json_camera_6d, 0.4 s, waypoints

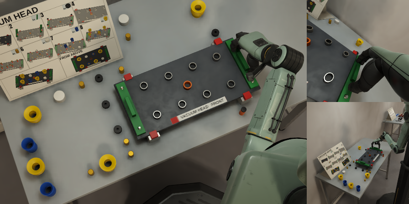R 304 -141 1448, -1 33 94, -39 -87 30, 83, tips 20 6 149, 31 108 150, 8 109 150, -14 50 73. Base. Camera 2245, 1 -33 -94
{"arm": {"position": [0.304, -0.141, 1.448], "rotation": [-0.922, 0.363, -0.135, -0.387, -0.872, 0.299], "gripper": 0.083, "thumb": [0.020, 0.006, 0.149], "index": [0.031, 0.108, 0.150], "middle": [0.008, 0.109, 0.150], "ring": [-0.014, 0.050, 0.073]}, "base": [0.000, 0.000, 0.000]}

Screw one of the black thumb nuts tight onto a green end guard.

{"arm": {"position": [0.303, -0.148, 1.431], "rotation": [-0.917, 0.375, -0.139, -0.400, -0.867, 0.297], "gripper": 0.071, "thumb": [0.020, 0.014, 0.149], "index": [0.031, 0.102, 0.150], "middle": [0.008, 0.103, 0.150], "ring": [-0.014, 0.049, 0.079]}, "base": [0.000, 0.000, 0.000]}
